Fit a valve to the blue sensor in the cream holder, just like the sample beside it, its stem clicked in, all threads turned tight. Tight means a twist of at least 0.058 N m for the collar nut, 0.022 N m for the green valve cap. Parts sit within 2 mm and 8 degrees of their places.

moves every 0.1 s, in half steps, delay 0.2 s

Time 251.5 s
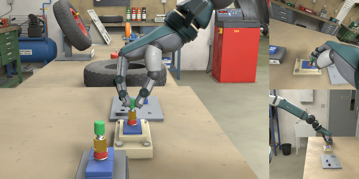C516 R499541377484593466409500542002t512540623i524556625m506556625e615459388

R498502500504496498500t504509497i499495498m500495498
R498500498506492496500t501503499i500498499m500498499
R498500498512486494500t500499500i500501500m500501500
R496498496518478494500t500497500i500503500m500503500
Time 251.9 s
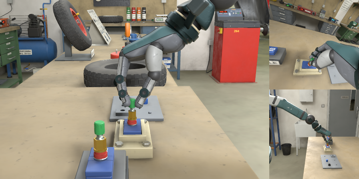C516 R499542377485593467409500541002t512540623i524557625m506556625e615459388

R496496494536454492500t500495500i500505500m500505500
R496494490554428492500t502492500i500507499m500507500
R498494490564416498500t502493501i499505500
R500496490562414506500t502496501m501502501
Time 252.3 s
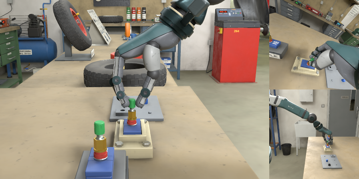C516 R499541377497599484401499516009t512536623i524560625m506560625e612460387

R504498490558420514500t502498501i500500501
R506500492550432520500i500499500
R506500494530460514500t501500500
R502500498512486506500
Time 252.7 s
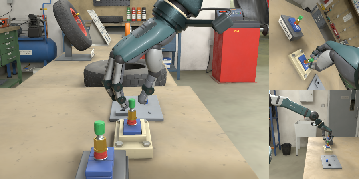C516 R498541376488596525409500458019t514530624i524564626m506564626e613459386

hold
R500500500500500500500
hold
hold
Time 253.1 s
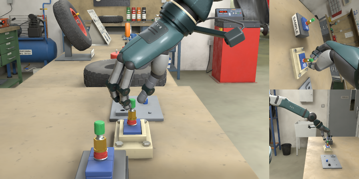C516 R499541376480593532415500447018t515530624i524563625m507564626e614459386

hold
R500500500502498502500t500505500i500496500m500494500
R500500498504494502500
R500502498502498500500t500505500i500495500m500494499
R498502500496506498500t500505500i500495500m500494499
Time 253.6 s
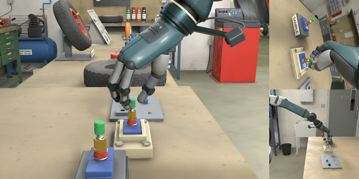C516 R499540376479592532416500446014t515532624i524562625m507561626e614459386

R498502504486518492500t500505500i500495500m500494500
R496504504478530488500t500499500i500495500m499500500
R496504504466544486500t500502499i500499500m500499499
R496504506458558486500t501508498i499498499m500496498
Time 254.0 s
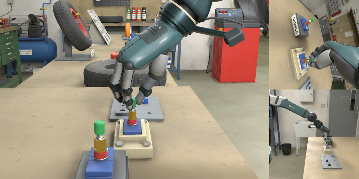C516 R499541376485595528412500453005t515536625i524557626m507556626e612460386

R498502508454564488500t502514495i499496498m500494497
R500502508454566494500t502515495i499495498m499493497
R502502508452566500500t502514495i499494498m499492496
R502504508452564506500
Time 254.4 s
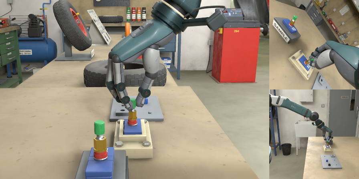C516 R498541376500600501400500492003t514538624i524555625m507556625e611460387

R502504506458554510500t504513496
R504504506464544510500
R502504504478526508500
hold
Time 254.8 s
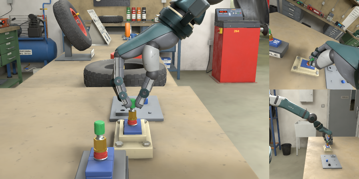C516 R499542376489595471406500535001t513539624i524554625m506556625e615459388

Rt506512496i498494497
hold
R500502498t505509497i498495498m500494498
R500500498502496498500t501503499i499498499m500498499
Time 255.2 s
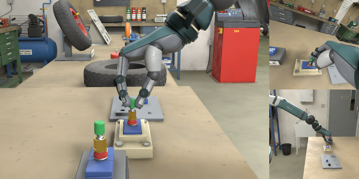C516 R499542377484593466409500542002t513539624i525555625m506556625e615459388

R498500498506492496500t499499500i500501500m500501500
R498500496512486496500t500497500i500503500m500503500
R498498496518478494500t500495500i500505500m500505500
R496496494536454492500t502493500i500508500m500508500
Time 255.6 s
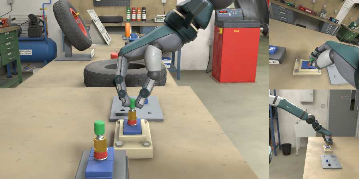C516 R499542377487594469408500538004t512537624i525557625m506557625e614459388

R496494490554430492500m500508500
R498494490562416498500t502497500i499503500m500503500
R502494490562414506500
R504498490558420514500
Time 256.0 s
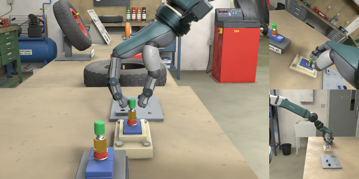C516 R498541376499600495400499501019t514531624i525564625m506565625e611460387

R506500492550432520500
R504500494530460514500
R502500498512484506500
hold
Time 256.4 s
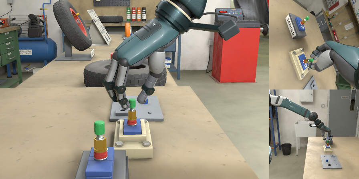C516 R499540376482594530414499450019t514530624i524564625m506564625e614459386

hold
hold
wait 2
R500500500502498502500t501504500i500496500m500496500
R500500500504496502500
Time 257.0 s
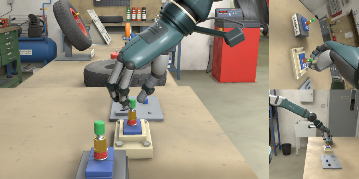C516 R499540376480593532415500447019t514530624i524564625m506564625e614459386

R500502500500498500500i500495500
R500502500496506496500t500503500i500495500m500496500
R498502502486518492500i500495500m500496501
R496504502478530488500t500502501i500495500m500496501
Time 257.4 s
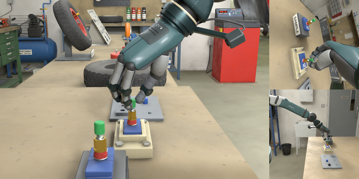C516 R499541376480593532415500447010t515534624i524559625m506560625e614459386

R496504504466544486500t500499500i500499500m500495500
R496502506458556486500i500499500m500499500
R498500508454564490500t501506498i500497499m500498498
R498502508452566494500t501511497i499495498m500497498
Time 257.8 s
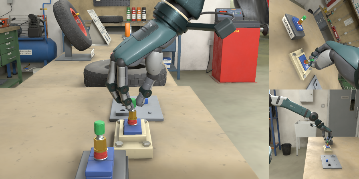C516 R498541376496599513403499475007t515534624i524556626m506556626e611460386

R502502508452566500500t501507499i499497499m500498499
R504502508454562506500t501506498i499497499m500497499
R504504508458554510500t502507498i499497499m499495498
R504504506464544510500t503509497i499496498m499494497
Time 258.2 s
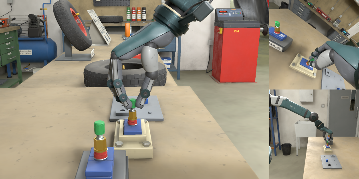C516 R499542376495598480402499522004t514537624i524555625m507557625e613460387

R502504504478526506500t503510497i499495498m499493497
R502502502492510502500t504511496
Rt504512496i499494498m500493497
hold
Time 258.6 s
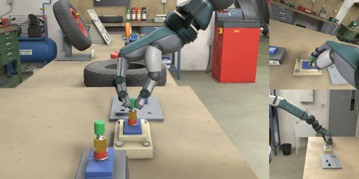C516 R499542376485593466409500542003t514537623i524554625m506557625e615459388

Rt503508498i499495499m500494498
R500500500502496500500t501503499i499499499m500498499
R500498498506492498500t500499500i500501500m499501500
R498498498512486496500t500497500i500504500m499503500
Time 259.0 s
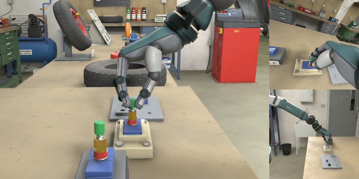C516 R499542377485593467409500541003t514537624i524554625m506557625e615459388

R496498498518478494500t500495500i500505500m500505500
R496496494536454492500t501494500i500508500m500506500
R496492490554430492500t501496501
R498494490562416498500i500504500m500502500
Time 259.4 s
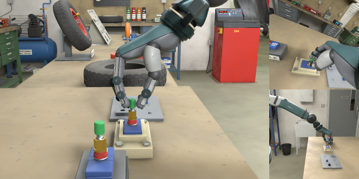C516 R499541376494598480403499523013t514532624i524560625m506562625e613459387

R502496490562414506500
R506498490558420514500
R506500492550432518500
R504500496530460514500
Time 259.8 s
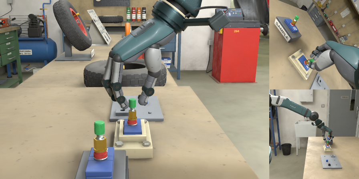C516 R499541376491597521407499463018t515530625i524564625m506564625e612460386

R502500498512486506500
hold
R500500498500500500500
R500500500
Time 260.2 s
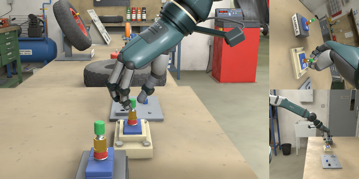C516 R499541376480593532415500447018t515530625i524564625m506564625e614459386

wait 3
R500500500502498502500t501506500i500495500m500495500
R500500500504494502500
R500500500502498500500t500506500
R500502500496506498500t500505500i500495500m500495500
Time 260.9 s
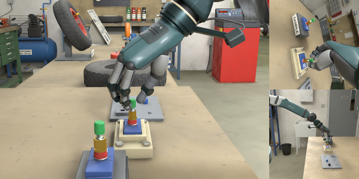C516 R499541376479592533416500446011t515534625i524560625m506560625e614459386

R498504502486518492500t500505500i500495500m500495500
R496504504478530488500t500500499i500495500
R496504506466544486500t501504498i499499499m500499499
R496504506458558486500t501510496i498497498m500497498
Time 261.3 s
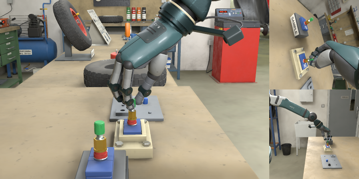C516 R499541376487596526410500456005t515537625i525556626m506557626e612460386

R498502508454564488500t502516495i498496498m500496497
R498502508452566494500i499495498m500494497
R500504508452566500500
R502504508454562506500t504512496i499494498
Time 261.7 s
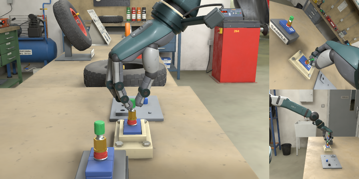C516 R499541376500600497400499499002t513540624i524556625m506557625e611460387

R504506508458554510500i498494498
R504506506464544510500t506511496
R502504504478526506500
R500504502492510502500
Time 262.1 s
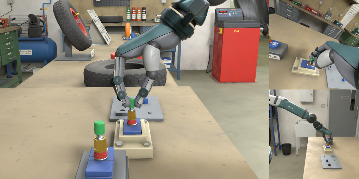C516 R499542377487594469407500538001t512540623i524556625m506557625e615459388

hold
hold
R500502500504496500500t505509497i499495498m500496498
R498500498506492498500t502503499i500498499m500498499
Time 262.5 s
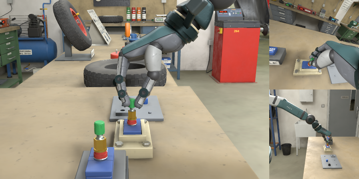C516 R499542377485593466409500542002t512540623i524557625m506557624e615459388

R498500498512486496500t500499500i500501500m500501500
R496498496520476494500t500497500i500504500m500503500
R496496494536454492500t500496500i500505500m500505500
R496494490554430492500t502492500i500506500m500507500
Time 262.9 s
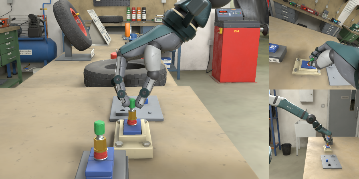C516 R499541377490596473405500532006t512538624i524558625m506558624e614459388

R498496490562416498500i499504500m500505501
R502496490562414506500t502496501m500502501
R504498490558420514500
R506500492550432520500
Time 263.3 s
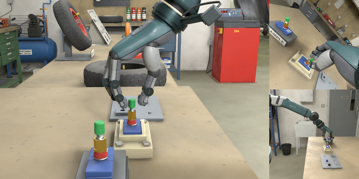C516 R499541376496599512403499477019t514530624i524564625m506565625e611460386

R504500494532460514500t501500500
R502500498512484506500
hold
hold
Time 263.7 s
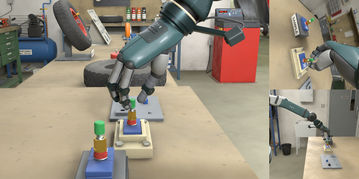C516 R499540376480593532415500447018t515530624i523564625m506564625e614459386

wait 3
R500500498502498502500t500505500i500495500m500495500
R500500498504494502500
R500500498502498500500t500505500i500495500m500495500
R500502500496506496500t500505500i500495500m500495500
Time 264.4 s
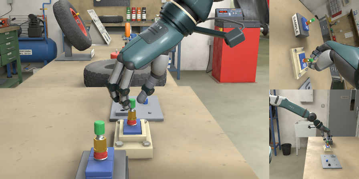C516 R498541376479592532416500446014t515532624i524562625m506562625e614459386

R498504502486518492500t500504500i500495500m500495500
R496504504478530488500t500501500i500495500m500499500
R496504506466544486500t501503499i500499499m500498499
R496504506458558486500t501509497i499497499m500496498
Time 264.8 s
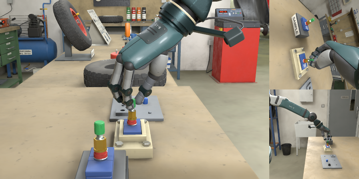C516 R498541376485595528412500453006t515536625i524556626m506557626e612460386

R498502508454564488500t502515495i499496498m499494497
R498502508452566494500i499495498m499493497
R500504508452566500500t503514495i499494498m499492497
R502504508452564506500
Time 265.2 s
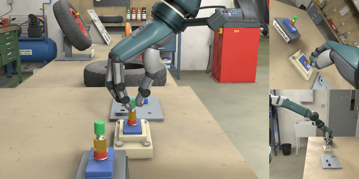C516 R498541376500600501400500492003t514538624i524555625m506557625e611460387

R504506506456556510500
R504506506464544510500t505512496
R504506504480524506500
R500504502492510502500
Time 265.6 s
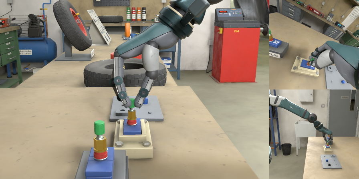C516 R499542376489595471406500535001t513539623i524555625m506557625e615459388

hold
hold
R500502498504496498500t505509497i498495498m500495498
R500502498508490498500t502503499i499498499m500498499
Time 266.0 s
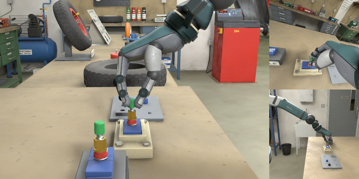C516 R499541377484593466409500542001t513539623i524555625m506556625e615459388

R498500496512486496500t500499500i500501500m500501500
R498498496520476494500t500497500i500503500m500503500
R496498492538452492500t500495500i500505500m500505500
R496496490554430492500t502492500i500508500m500507500
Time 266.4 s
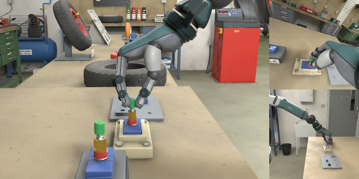C516 R499541376489595471406500535004t512537624i524557626m506557625e614459388

R498494490562418498500t502494501m501507500
R502494490562414506500i500503500m501503500
R504498490558420514500m501500500
R506502492550432520500t501500500
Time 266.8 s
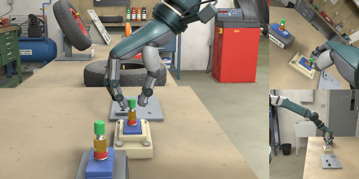C516 R498541376498600506401499485019t514530624i524564626m506565625e611460386

R504500494530460514500m500499500
R502500498512484506500
hold
R500500500
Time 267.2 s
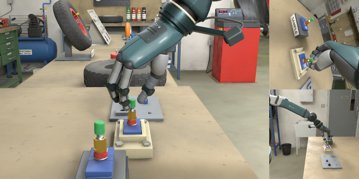C516 R499540376480593531415500447019t515530624i524564626m507564625e614459386

hold
hold
hold
R500500500502498500500t500505500i500494500m500495500
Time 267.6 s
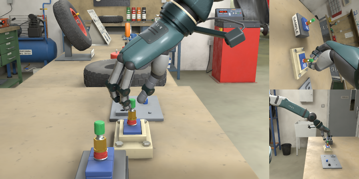C516 R499541376480593532415500447019t515530624i524564626m507564625e614459386

R500500500504496502500
R500502500502498502500t500505500i500494500m500495500
R500502500496506498500t500505500i499494500m500495500
R498502502486518492500t500504500i500494500m500495500
R496504504478530488500t500501500m500499500
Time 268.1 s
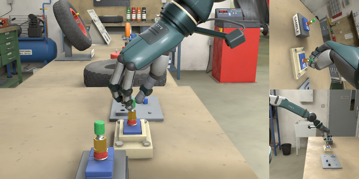C516 R499541376479592532416500446008t515535624i524558626m507559625e614459386

R496504506466544486500t501505498i499497498m500498498
R496504506458558484500t502511496i498496498m499496498
R498502508454564488500t502515494i498495497m499494497
R498502508454566494500t502512496
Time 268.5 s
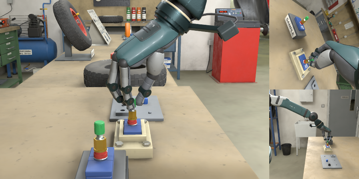C516 R498541376493598517405499469005t514536624i524554626m507557625e611460386

R500504508452566500500t503512496m500494497
R502504508452564506500i499494498
R504504508458554510500
R504504506464544510500
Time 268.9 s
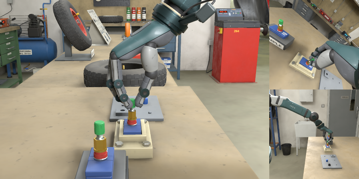C516 R498542376497599484401500516002t513538623i524554625m506557624e612460387

R502504504478526508500
hold
R500502500
hold
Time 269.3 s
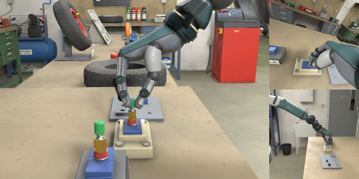C516 R499542376484593466409500542002t513539623i524554625m506557624e615459388

Rt504509497i498496498m500495498
R500502500502496498500t501503499i499499499m500498499
R498500498506492496500t500499500i500501500m500501500
R498498498512486494500t500497500i500503500m500503500
R498498498518478494500t500495500i500505500m500505500
